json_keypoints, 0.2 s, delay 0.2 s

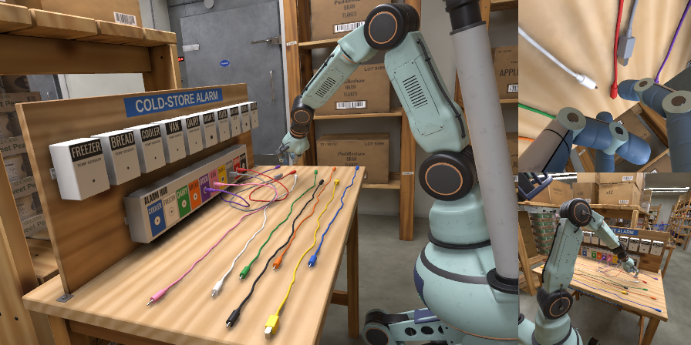R 455 -272 70, 34 -47 -82, 48 -66 58, 33, tips 0 29 103, 20 11 147, -20 11 147. Base. Camera 103 909 371, 37 -89 -26, -93 -36 -8
{"arm": {"points": [414.6, -215.4, 167.8, 442.0, -254.2, 54.4, 467.7, -289.4, 85.2], "thumb": [0.0, 28.5, 102.7], "index": [19.7, 11.2, 146.7], "middle": [-20.0, 11.2, 146.6]}, "base": [0.0, 0.0, 0.000]}

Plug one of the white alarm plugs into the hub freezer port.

{"arm": {"points": [419.8, -216.3, 151.7, 442.2, -259.6, 38.8, 462.8, -297.7, 70.2], "thumb": [0.0, 28.8, 102.3], "index": [19.1, 10.6, 147.5], "middle": [-20.1, 11.4, 146.6]}, "base": [0.2, 0.0, 0.000]}
